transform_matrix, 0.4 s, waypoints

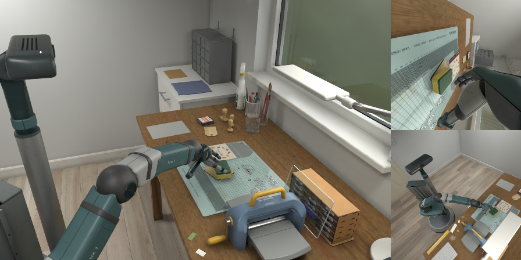R 149 792 102, 59 47 -66, -67 74 -6, 84, tips 15 -4 124, 21 94 126, 4 97 125. Camera 559 -225 851, -40 78 -47, 89 45 -1
matrix: -0.461 -0.666 0.586 0.149 -0.477 0.743 0.470 0.792 -0.749 -0.063 -0.660 0.102; gripper: 0.084; thumb: 0.015 -0.004 0.124; index: 0.021 0.094 0.126; middle: 0.004 0.097 0.125

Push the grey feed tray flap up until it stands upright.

matrix: -0.130 -0.720 0.682 0.194 -0.569 0.617 0.543 0.710 -0.812 -0.318 -0.490 0.107; gripper: 0.059; thumb: 0.015 0.011 0.124; index: 0.021 0.083 0.125; middle: 0.004 0.084 0.126
